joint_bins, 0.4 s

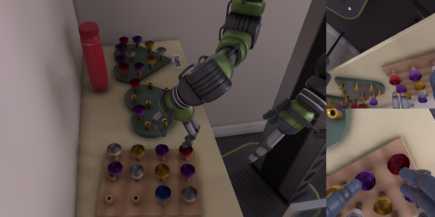R joints -36 7 99 -41 -102 -102, 465 -26 113, 0 -1 -100, -62 79 -1, 50, tips 0 -34 145, 12 33 146, -12 33 146. L joints -28 -42 143 -25 -62 -109, 298 119 165, 21 -36 -91, 86 50 0, 126, tips 0 75 145, 12 -74 147, -12 -74 147. Torso joints 681. Base. Camera 746 409 744, -34 -61 -71, -87 49 0

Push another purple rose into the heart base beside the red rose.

110 150 84 131 128 162 100 128 128 128 128 128 128 128 128 128 127 128 128 128 128 128 255 128 128 128 128 128 128 128 128 128 128 128 128 128
